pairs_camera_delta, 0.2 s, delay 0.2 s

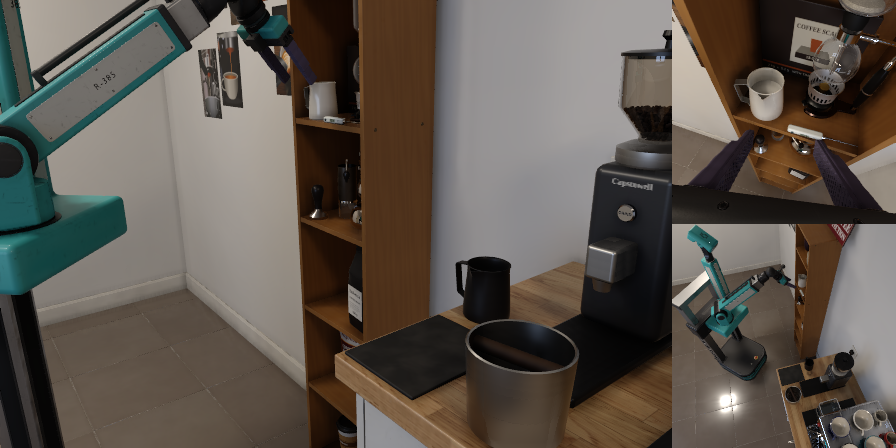R -93 -354 1342, 47 55 69, 73 20 -66, 84. Camera 1347, -3 -95 -30

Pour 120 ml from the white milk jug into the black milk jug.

position x=+6 y=-33 z=+62 rotation rx=+1.0 ry=-2.6 rz=-3.4
